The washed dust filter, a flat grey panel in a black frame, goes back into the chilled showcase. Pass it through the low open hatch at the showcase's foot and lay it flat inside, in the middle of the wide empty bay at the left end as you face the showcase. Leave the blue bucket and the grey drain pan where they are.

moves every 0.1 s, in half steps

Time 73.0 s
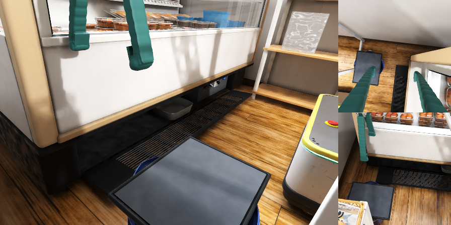C527 R467526363500600500421500562190e573348377

R500500500500500500460
R507504500501498503460
R518510502501494506460
R530516505503488511500
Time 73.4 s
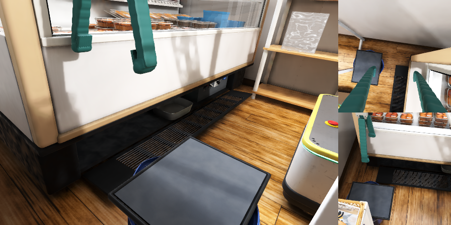C527 R469527363497600501420497559182e575347376

R537522509504484517460
R545526511503480521460
R552534516505476522460
R553536521506474525460
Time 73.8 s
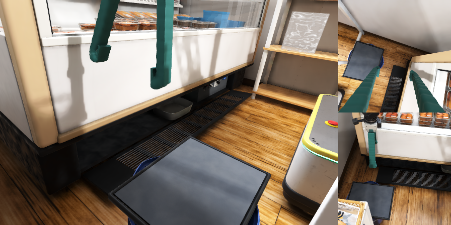C527 R479534366481598502413483546147e584337376

R549536524503472525460
R546536529501472524460
R542536531501472524460
R540534534500472523460
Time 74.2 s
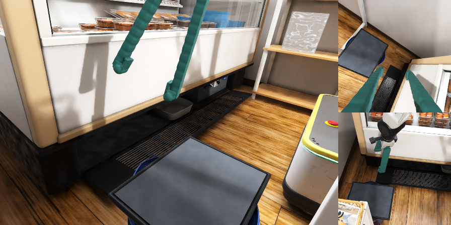C527 R489542372463593497410465527111e590332381

R538532533498472522460
R537532535496472521460
R539534532494470520460
R540532534492470521462
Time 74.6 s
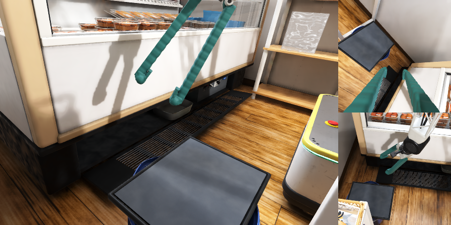C527 R496548379450586485413451509075e587334392

R538530533492470521500
R538528533492472521500
R539530532490472520500
R543530529489470521500
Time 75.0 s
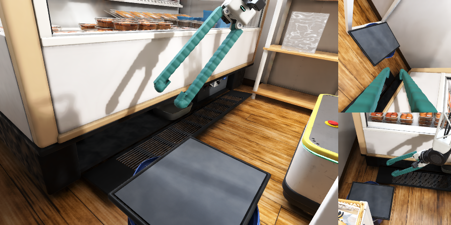C527 R505555386443576469421439495051e577344413

R543528529488470523500
R545528526487472525500
R546530521487472525500
R549532516489474526500
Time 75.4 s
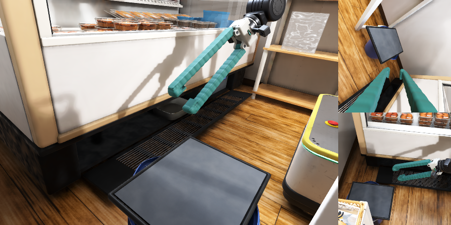C527 R515560391439563452435425485051e568363442

R549532512489476526500
R547532504489476526500
R546534498489478526500
R545534493489480526500
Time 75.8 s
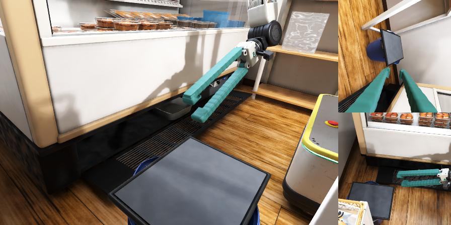C527 R525567391437548439453414481051e563389470

R543534487490482527500
R541534483490482527500
R540538481490484527500
R541540476489484526500
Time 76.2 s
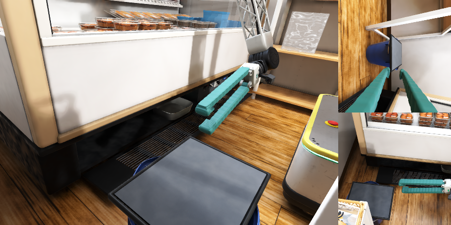C527 R534575388437531429473405482051e560419489

R535536477490486524500
R530528479492488521500
R521520485495492516500
R515514491497494512500
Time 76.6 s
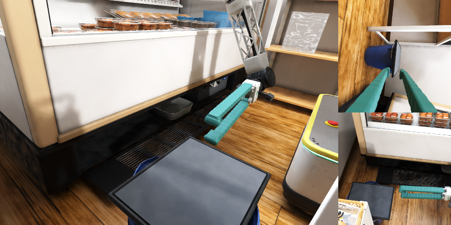C527 R539580384439519423488402486051e559443497

R509508494
hold
R501500498
hold
hold
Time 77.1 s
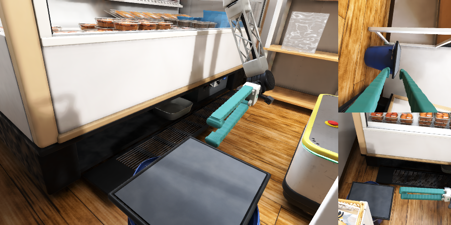C527 R540581383439517423489402486051e559447498

R493504484495500504500
R485512464487500509500
R478518448483500513500
R476516445482500514500
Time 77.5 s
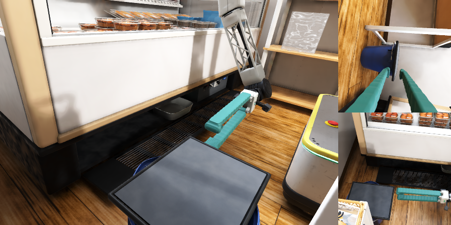C527 R537583377439509421494400493051e554458492

R474512451486502510500
R475506461491502506460
R481502474498504503460
R490500482499502502460
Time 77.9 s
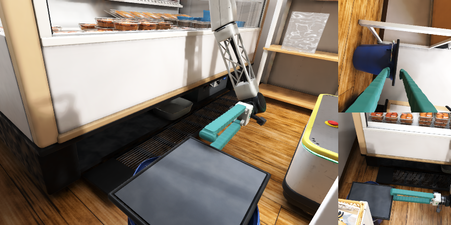C527 R532585368439500421500400500051e546470481

R495500492
hold
R500500500500500500460
R500498500500502500464
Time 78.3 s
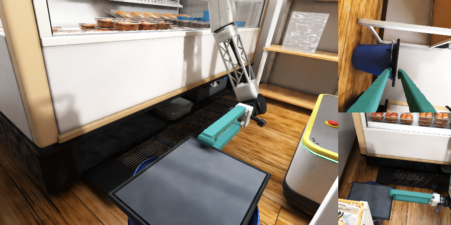C527 R531585367439500421500400500027e545470479

R500490500
R500480500500500500500
R500462500
R500452500
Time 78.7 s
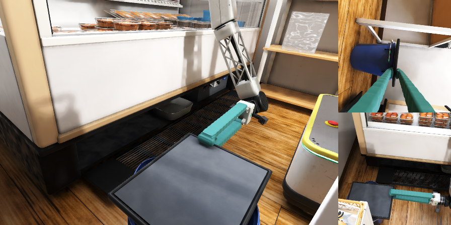C527 R531581367438500421500400500012e545466479

R500460500
hold
hold
hold
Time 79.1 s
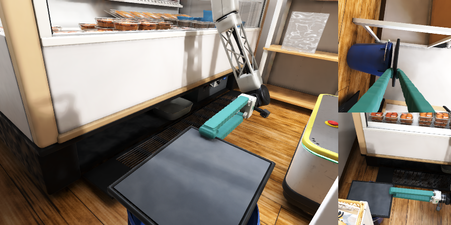C527 R531576367439501421500400499012e545460479

R490488508495504497500
R482478517493510493500
R474470526490514489500
R467472534488518485500
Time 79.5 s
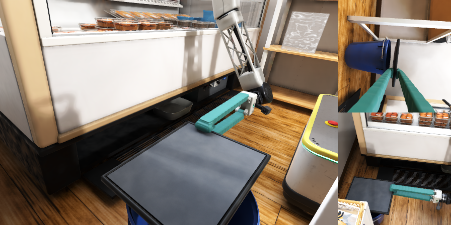C527 R528572371433502425495400503012e545457479

R464476543487522480500
R464482550486526477500
R467492553484526476500
R471504555484524476500
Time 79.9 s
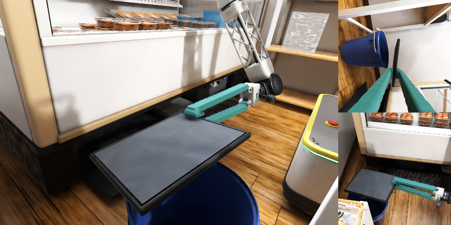C527 R521569381422508438479403513012e545450477

R476516558484524476500
R479526560487526475500
R480534563487526475500
R479542567492528476500
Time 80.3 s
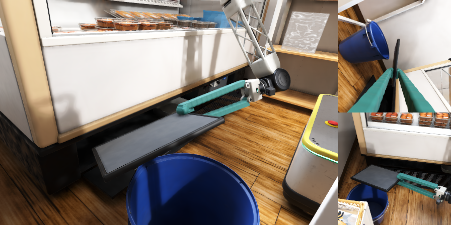C527 R516574393414519452465410527012e545446477

R477550578497530479500
R476556584503532483500
R475560588512532489500
R478562588519532493500
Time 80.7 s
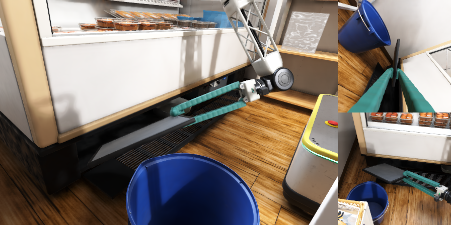C527 R511586411409531472461414533012e543446472

R486558583525530494500
R492552573528530496500
R497544562529528495500
R498534553529528495500
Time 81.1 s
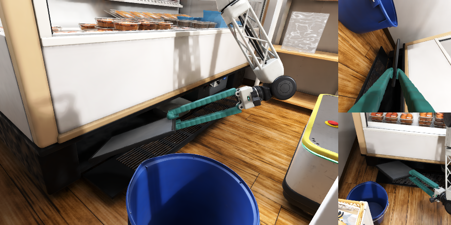C527 R509597427408538497462411525012e536452458

R496522540525528497500
R494514529523526498500
R491508518517520499500
R491506511511516502500
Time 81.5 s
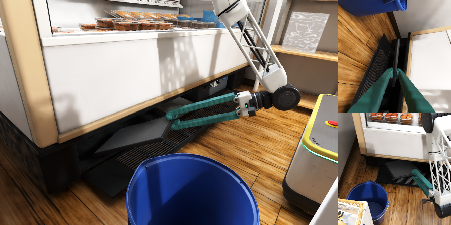C527 R508601434410540518463409517012e527455432

R493504503505508503500
hold
R501498498502500501500
R500498500
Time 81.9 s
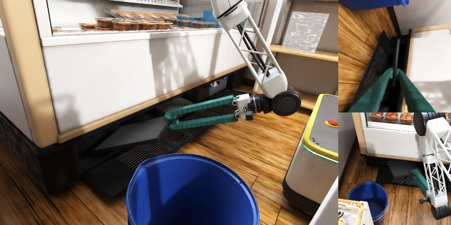C527 R507601434411539523464408515012e526456424

hold
R498502499501500503500
R493510503504506505500
R485520509507512507500
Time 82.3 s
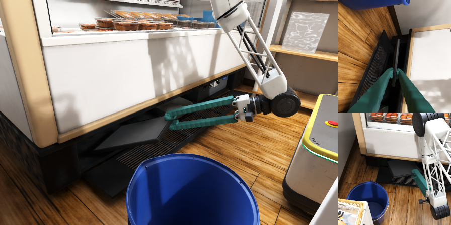C527 R506602435411538524465408515012e525458421

R472536515510518511500
R460550522511520512500
R447558535510522514500
R437556548507522511500
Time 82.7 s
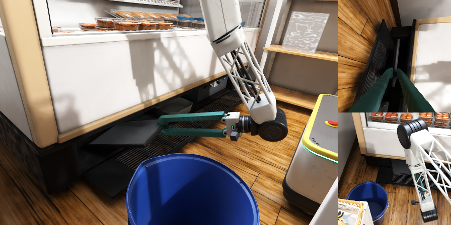C527 R498612440412528539474404511012e523473402

R433552557504518509500
R431546561503516507500
R428538566503514507500
R428534566503514507500
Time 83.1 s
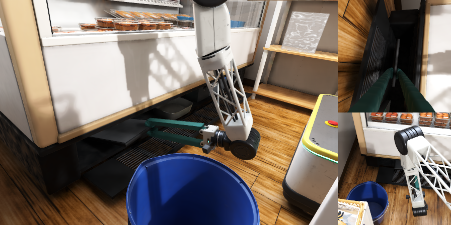C527 R484622453417521552482402510012e523481400

R436530561501512506500
R442526556501510506500
R453524546500508504500
R465522537499506502500
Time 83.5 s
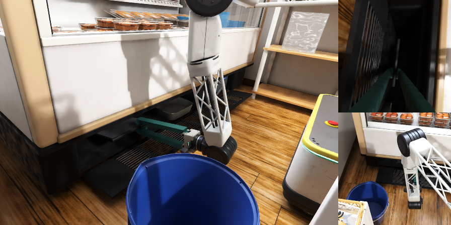C527 R471628465421516559487401510012e524486404

R477516526500504500500
R485510517499502497524
hold
R496500502
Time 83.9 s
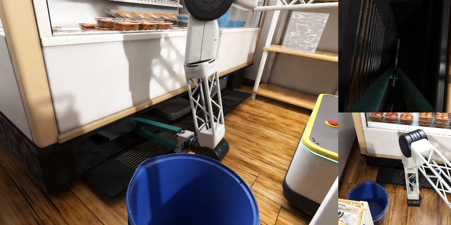C527 R468631469422516561487401510013e524488406

R498500499498502499500
hold
R500498500500500500500
hold
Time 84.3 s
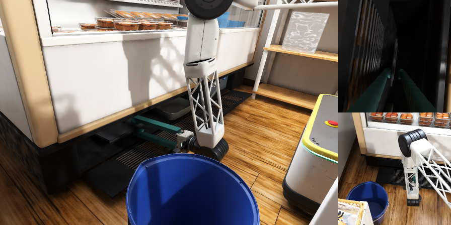C527 R468631469423517561487401510036e524487406

hold
hold
hold
R497500501492500490500
R497500501484500480500
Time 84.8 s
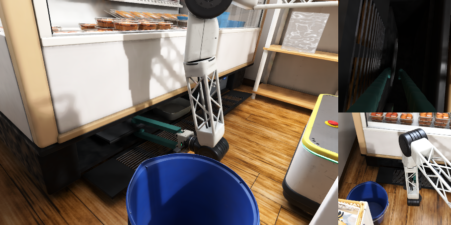C527 R468631469423519561485402512036e524485407

R496500502479500473500
R498506503477500469500
R498504503476500471500
R507502497478502475500
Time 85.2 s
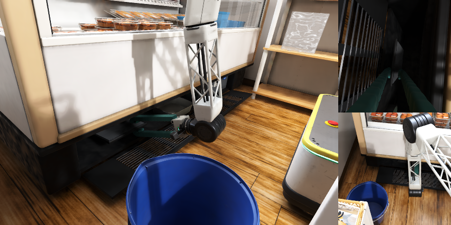C527 R467632469428541556468409526036e524461412

R537498471487500483500
R570492445
R586482434
R586472434
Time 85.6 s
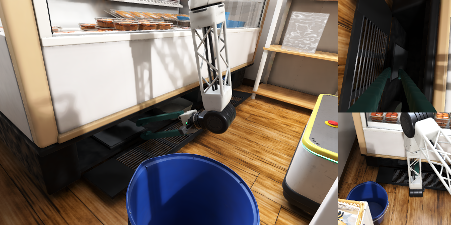C527 R479630459431550553461413531036e524452405

R584464434502502501500
R581458438503502502534
R573456444504502505500
R561458451504502505500
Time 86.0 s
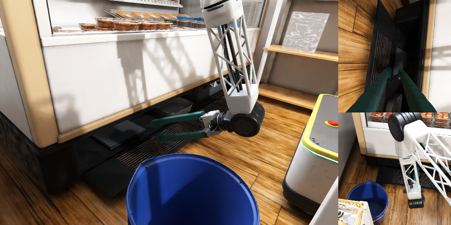C527 R496622446431549553462413530036e524450389

R548468461
R533474474
R516486486
hold
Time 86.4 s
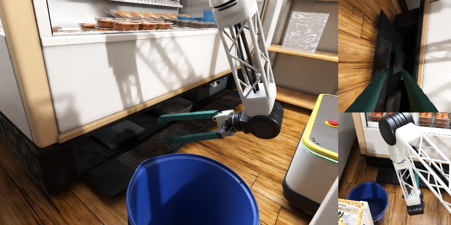C527 R504617440431548554463412529068e524449379

hold
hold
hold
hold
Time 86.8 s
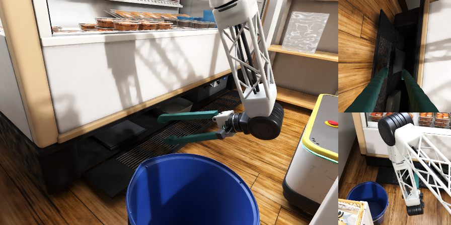C527 R504617440431547554463412529070e524449379

hold
hold
hold
hold
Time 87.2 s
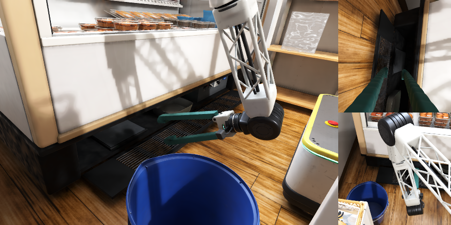C527 R504617440431547555463412529070e524449378

hold
hold
hold
hold
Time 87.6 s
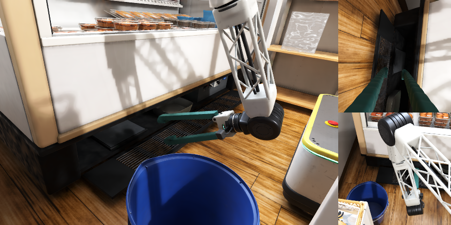C527 R504617440431547555463412529070e524449378

done
